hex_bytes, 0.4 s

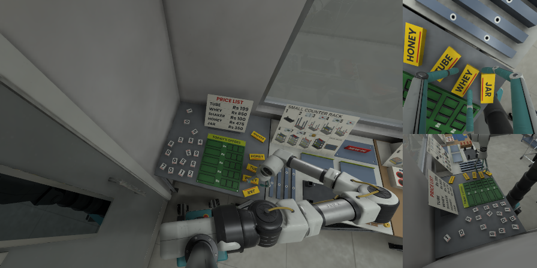R 333 1115 248, 0 100 0, -26 0 -97, 67, tips 0 -39 200, 35 20 199, -35 20 199. Base. Camera 1154, -1 89 46, 100 1 0

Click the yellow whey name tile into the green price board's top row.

7F08037CA8008008009E9800800800800800800800800800800800800
